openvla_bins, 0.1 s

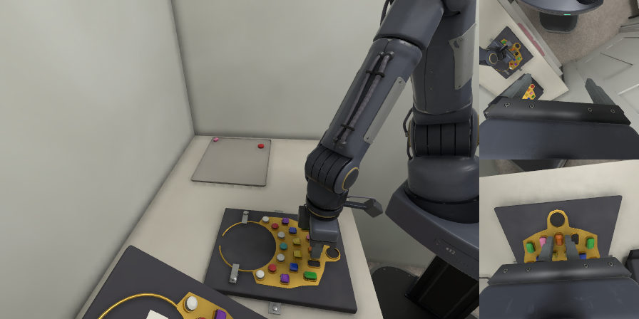R 172 199 541, 6 82 57, -16 57 -81, 23. L 363 -32 108, 5 82 57, 64 41 -65, 110. Base. Camera 518, -5 -82 -57

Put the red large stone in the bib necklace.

127 123 126 128 128 128 53 128 128 128 128 128 128 255 128 128 128
